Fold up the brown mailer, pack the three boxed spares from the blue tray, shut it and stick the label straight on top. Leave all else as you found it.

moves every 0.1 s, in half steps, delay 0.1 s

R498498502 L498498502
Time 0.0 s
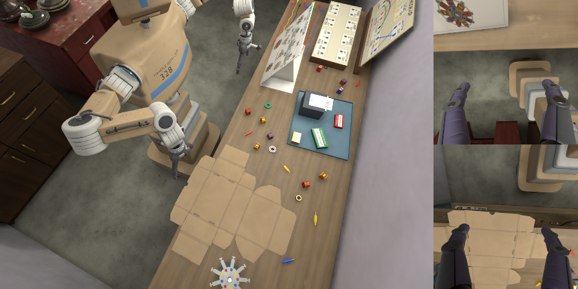C564 R464704334500600500540500592126t500426646i500574647e413621322 L534714483500600500460500408126t500575646i500426647e524623532

B500497500
B500490500
B501481500
R496498497 B501471499
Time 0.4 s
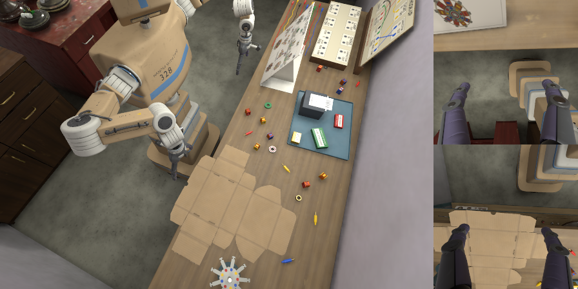C564 R463704332500600500540500592126t500426646i500574647e412621320 L533714481500600500460500408126t500575646i500426647e523623530

B501461499
B501451499
B501445499
B501438499
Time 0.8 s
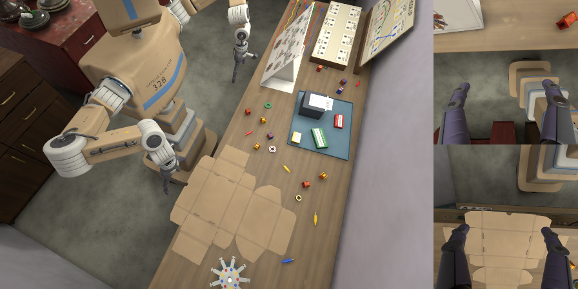C564 R456704316500600500540500592126t500426646i500574647e406621307 L527714465500600500460500408126t500575646i500426647e518623516

B502434499
B502430498
B502428498
B502427498
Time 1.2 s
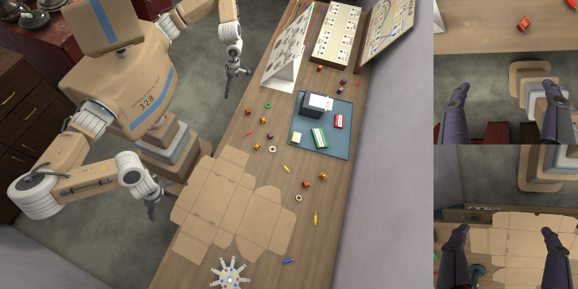C564 R445704290500600500541500591126t500426646i500574647e396621282 L516714439500600500460500409126t500575646i500426647e508623491

B502428499
B501432499
B501435499
B501439498
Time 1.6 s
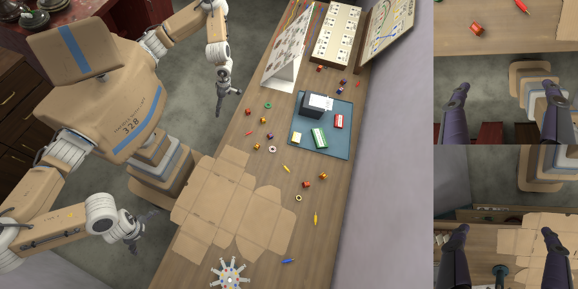C564 R433704263500600500541500591126t500426646i500574647e384621255 L505714411500600500459500409126t500575646i500426647e497623464

B501447498
B501454499
B501463500
B501472500
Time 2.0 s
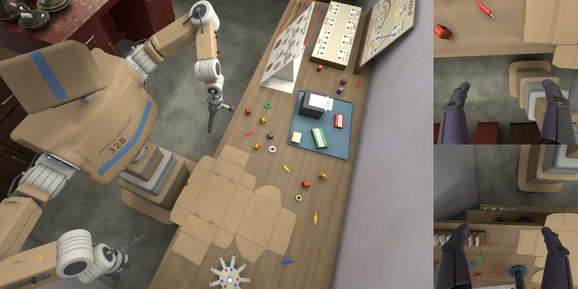C564 R425704243500600500541500591126t500426646i500574647e375621234 L497714391500600500459500409126t500575646i500426647e489624443

B501483499
B500492499
hold
hold
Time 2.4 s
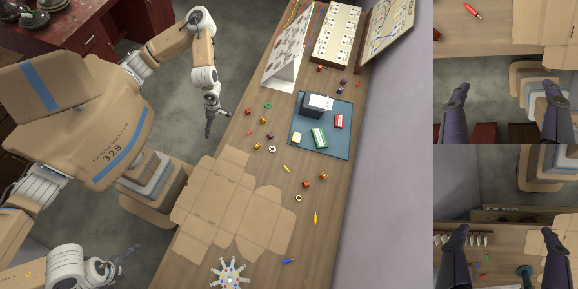C564 R422704237500600500541500591126t500426646i500574647e372620227 L495714385500600500459500409126t500575646i500426647e486624435

hold
hold
hold
Lt500505498i500495498
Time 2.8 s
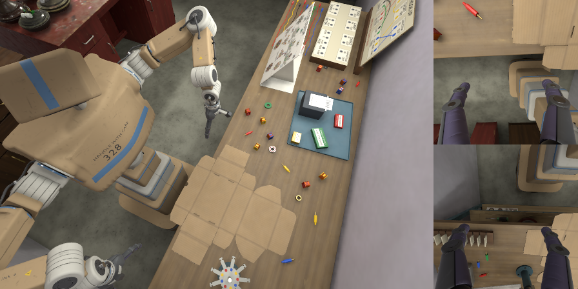C564 R422704237500600500541500591126t500426646i500574647e371621226 L495714385500600500459500409126t500575646i500426647e486623435

Lt500514492i500486493
Lt500522485i500477486
Lt500522483i500477484
Lt500515487i500484488
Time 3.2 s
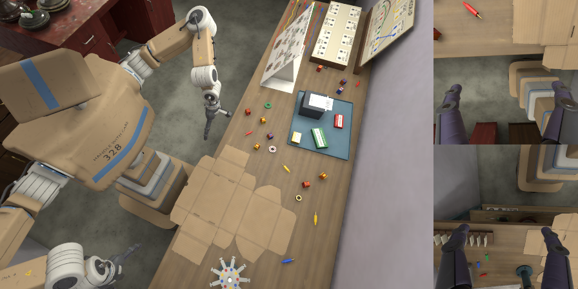C564 R422704238500600500541500591126t500426646i500574647e371621226 L495714385500600500459500409126t500592635i500410638e486623435

Lt500506494
hold
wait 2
Rt500495498i500505498
Rt500486492i500515493
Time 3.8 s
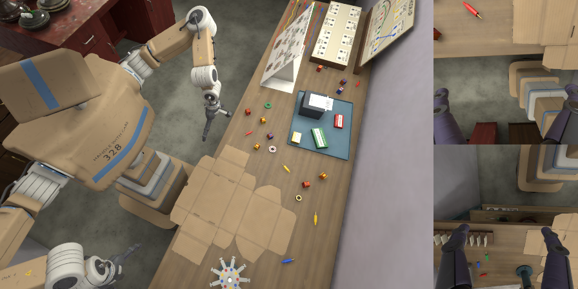C564 R422704238500600500541500591126t500426646i500574647e371621226 L495714385500600500459500409126t500602626i500398629e486623435

Rt500478485i500523486
Rt500479483i500523484
Rt500486488
hold
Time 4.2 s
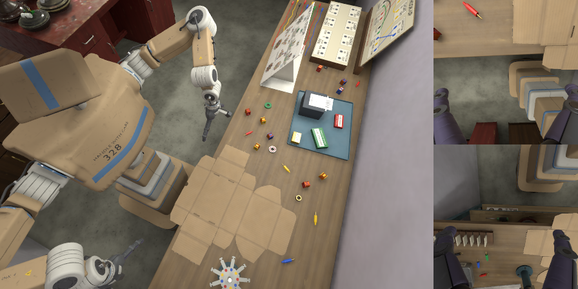C564 R422704238500600500541500591126t500405633i500594635e371621226 L495714385500600500459500409126t500602626i500398629e486623435

Rt500498498
hold
R502494502t500506505i500493504 L500496500500498500500t500494505i500507504
R518484504499500496500t500512510i500487509 L504486493498486500500t500488510i500513508
R538474506498498491500t500512509i500487508 L510472484494472499500t500489509i500513508
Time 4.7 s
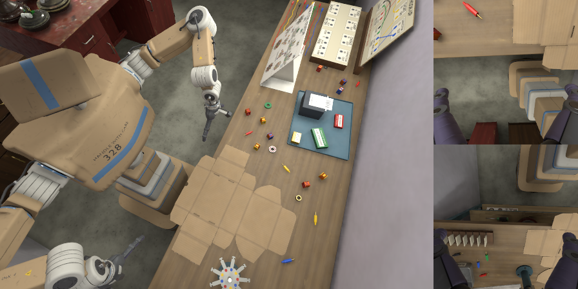C564 R422704238500600500541500591126t500400628i500600630e371620227 L495714385500600500459500409126t500601627i500400630e486623435

R572470509497496485500t500513510i500488508 L517456469490452498500t500487510i500512508
R601474515496496481500t500512508i500490506 L524444456488436498500t500487509i500512509
R621484525497494475500t500511507i500487508 L527442448486424499500t500487508i500512508
R628492533500494471500t500511506i500488507e568498525 L528450446484422501500t500488506i500513507
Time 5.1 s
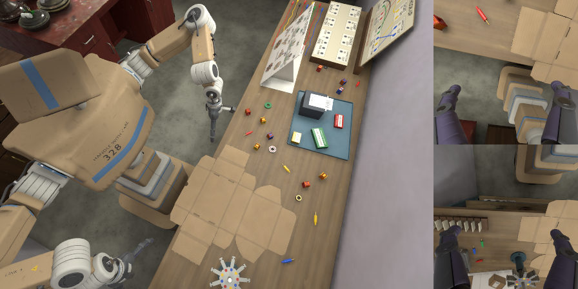C564 R436699239509600498539498592126t500416640i500585640e378618229 L498706379502600495489495401126t500584640i500415640e485621433

R628496543502494472500t500509504i500489505e566504524 L527466448483422503500t500491503i500515504
R624496550504496472500t500507502i500489502e568510525 L525482448483422503500t500493501i500513502
R622498560506496471500t500505500i500488500e565516524 L525492448483422505500t500496500i500513500
R619500566510498469500t500505500i500488500 L526496446480422506500t500496500i500511500
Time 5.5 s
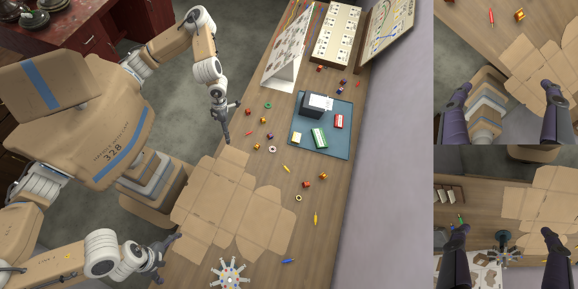C564 R463698247526596500535491593126t500428646i500571647e392618235 L504699367506599486543485411122t500571646i500432647e485620429

R610510570512500472500t500507500i500489500 L525498448480424510500t500491500i500511500
R604520571514500474500t500510500i500490500 L525498448479422512500t500490500i500504500
R578532559510500480500t500509500i500495500 L524498452479424512500t500491500i500504500
R554536544508500483500t500508500i500496500 L522498452477424514500t500492500i500503500e509518477
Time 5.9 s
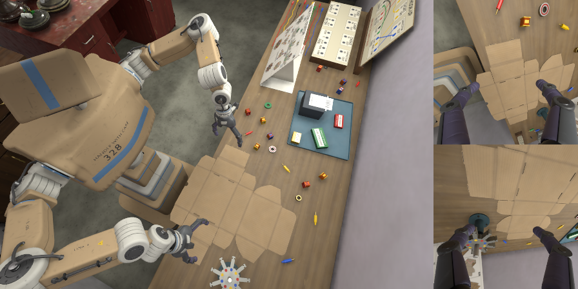C564 R487700261543590507531478592103t500437646i500556647e405623240 L510698356510597477584480450100t500561646i500444647e488624424

R528526524t500503500i500499500 L522498452476426515500t500501500i500506500
R510512510503500495500t500504501i500484500 L522498452476426517500t500489501i500524499
Rt500500499i500499500 L522498452476424519500t500498500i500501500
Rt500501500i500498500 L522498452476426519500i500499500
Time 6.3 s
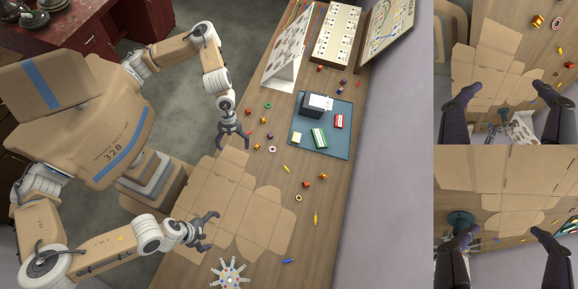C564 R495706267549586510529472591090t500445647i500551647e410629241 L516698346514594468599487503086t500555647i500453647e489628419

Rt500501499i500506500 L524500454473426521500t500502499i500488500
Rt500502500i500504500 L521504457473430523500
L521516459474432525500
L520528461475434523500
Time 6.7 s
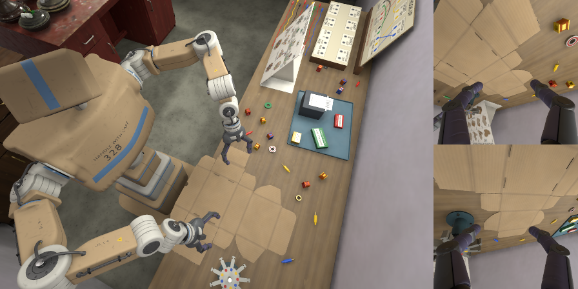C564 R495706267550586511529472591088t500446646i500551647e410629241 L521699336518590460584507553087t500553646i500449647e491634415

L515534468479446520500
L510532482485462513500
L504518491491480506500
hold
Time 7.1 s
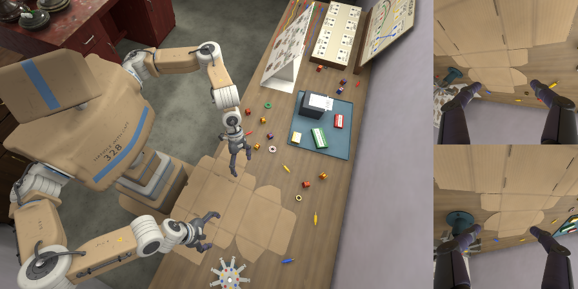C564 R495706267550586511529472591089t500447646i500552647e410629241 L525705329522587455556526578089t500553646i500447647e493641411

hold
hold
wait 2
R496496501 L496496501
L494494501
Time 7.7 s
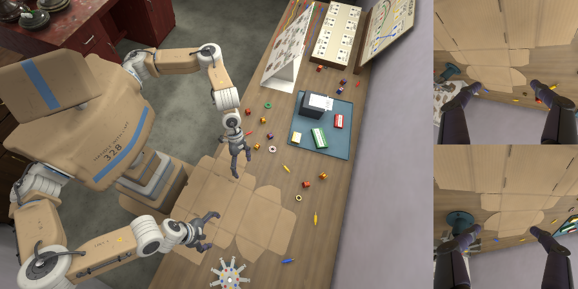C564 R495706266550586511529472591089t500447646i500552647e410629241 L525706328523586454553528580089t500553646i500447647e493643412

hold
hold
R498496502
R498498502 L498498502
R497508504e506532493 L498508502e501522494
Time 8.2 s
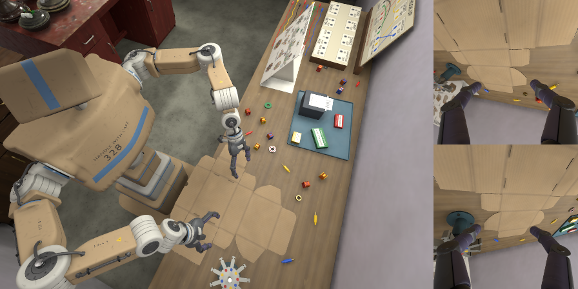C564 R495706267550586511529472591089t500447646i500552647e410629241 L525706328523586454554528580089t500553646i500447647e493642412

R497526504e507574485 L498526502e506554493
R498544502e510604482 L497544504e506580493
R498550500e511608486 L498552502e506584493
R498542500e510594492 L498544502e504572491
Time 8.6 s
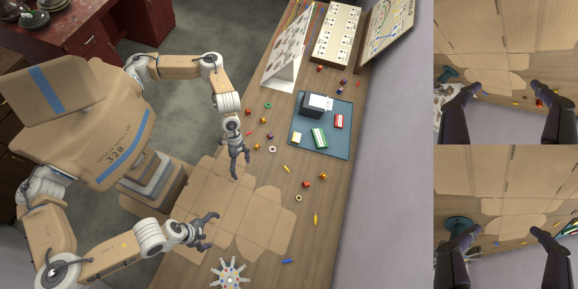C564 R495713267550586511529472591089t500447646i500552647e411642238 L525713328522586454554528580089t500553646i500447647e494652411

R498534502e509578496 L498536502e504562491
R498526502e510574500 L498526502e502558490
R498514502e512564502 L498514502e502544490
Re509538504 Le500526488
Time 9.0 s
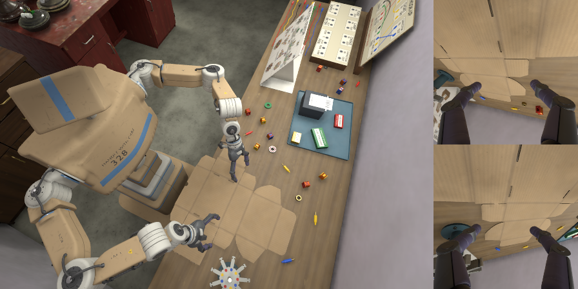C564 R495720266550586511529472591089t500447646i500552647e412659236 L525721328523586454554528580089t500553646i500447647e495665411

hold
L496494501
hold
hold
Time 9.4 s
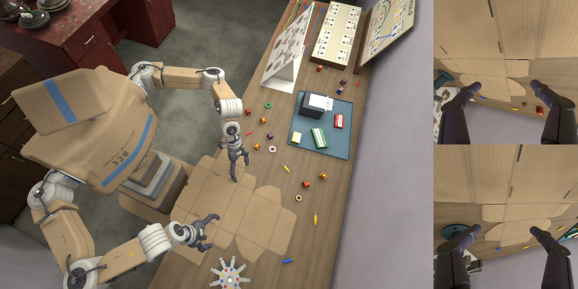C564 R495720266550586511529472591089t500447646i500552647e413663236 L525720328523586454554528580089t500553646i500447647e495669410

R500504502 L500506502
R500514502 L502514500e500502498
R502530500 L504530499e500504500
R504542499500502500500 L507542497e499516496
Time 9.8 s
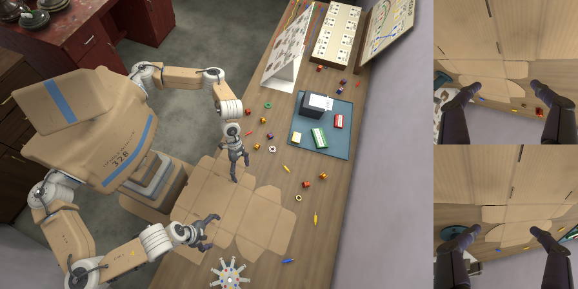C564 R495723266550586510529472591089t500447646i500552647e413664236 L525723328523586454554528580089t500553646i500447647e495669410

R507548497 L504546499e499524496
R505548497 L504546499500500502500
R502538498 L502538500
R500526500500500498500 L500526500
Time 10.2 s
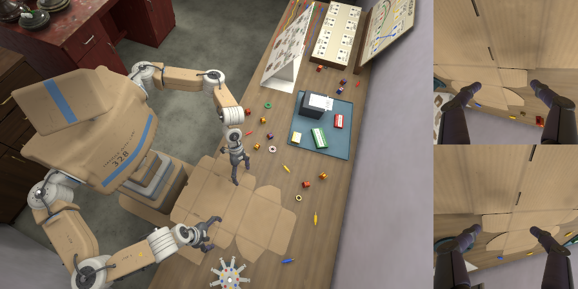C564 R497733266549586510530472591089t500447646i500552647e413670237 L527733327522586454553529580089t500553646i500447647e495673410

R498516502 L498516502
R498510502 L498510502
R498504502 L498504502
hold
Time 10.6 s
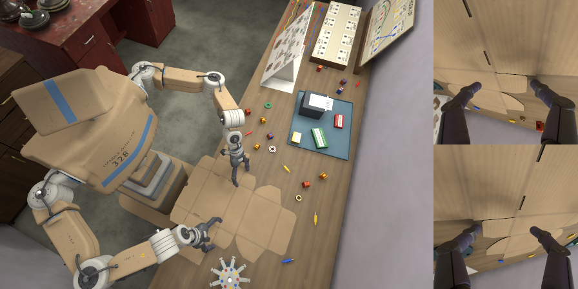C564 R497736266550586510530472591089t500447646i500552647e413673236 L527736327522586454553529580089t500553646i500447647e494675410

R498498502 L498498502
hold
Lt500501500
L498500502
R498500502
R498502502 L498502502
R498504502 L498504502
hold
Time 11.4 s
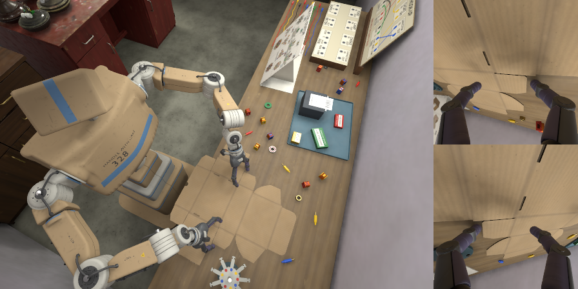C564 R497737266550586510530472591088t500447646i500552647e413673236 L527737327522586455553528580089t500553646i500447647e494676410

R498504502502500500500
Rt500499500
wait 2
R499502504 L496504499t500502500
R498502508t500498500 L493502496
R497500514 L487502495
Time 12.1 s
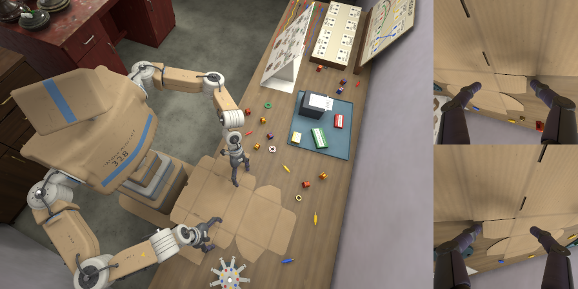C564 R497737266550586510530472591088t500447646i500552647e413673237 L527737327523586455554528580089t500553646i500447647e494676409

R494500519 L481500494
R487500524t500501500 L474500499t500499501
R481498525 L470500506t500498501
R472498527502498500500t500502500 L465500519
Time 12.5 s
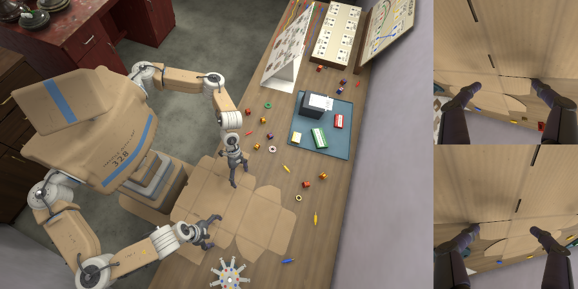C564 R496737269550586510530472591091t500445646i500552647e414673237 L524737326523586455554528580091t500555646i500447647e494676409

R465500531 L457500530498498502500t500498500
R460500535502496500500 L451500537498496502500
R460498535t500502501 L451500539500496502500t500499500
R468498528502498500500 L463500531e501500527
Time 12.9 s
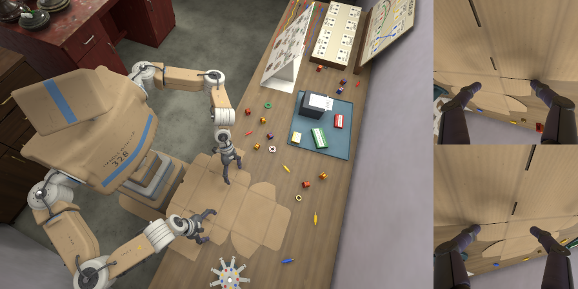C564 R490737274550586511529472592090t500446646i500552647e412674236 L517736331523586454553528580089t500553646i500447647e495678416

R477498522 L473500521500498502500e500494518
R487500514 L483500511e500494508
Rt500501500
hold
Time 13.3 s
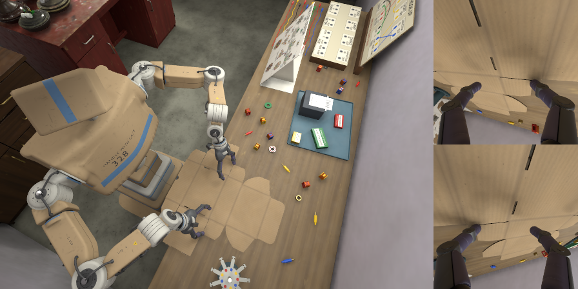C564 R485736278550586511528472592089t500447646i500552647e411674235 L511737336524586455552528581088t500552646i500447647e495677420

R498500502 L498500502
Lt500501500
R498492498 L496492501
R498484489 L496480501e501482494
R503474478507500497500 L482470498502498500500e503464486
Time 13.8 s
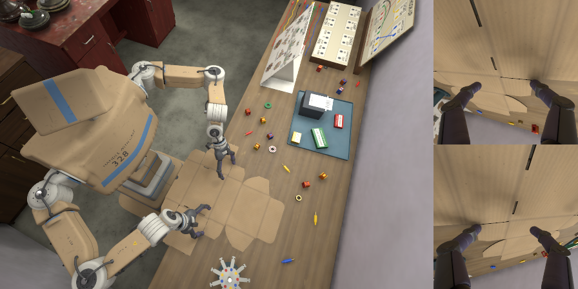C564 R485736278549586512528472592088t500448646i500552647e411674235 L511736336523586455551528581089t500553646i500447647e495677420

R504468470514500493500t500499500 L462468498508498502500e502452470
R507472467525500489500 L434478494515496505500e500438451
R511480466536502485500 L413488494521496506500e494428429
R515488466543502482500 L401498496523494505500e483420415
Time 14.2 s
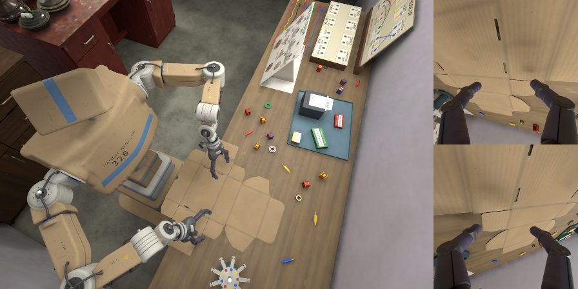C564 R487731272554581522526459588089t500447646i500552647e405674230 L502731335523590462549524584089t500553646i500447647e495667415

R515490466545502481500 L395502496525494505500e471418404
R517490467547502479500 L395502496527492506500e457420395
R517490469547502479500 L395502496527494506500e444428394
R517492469545502479500 L407508497523494507500e440442408
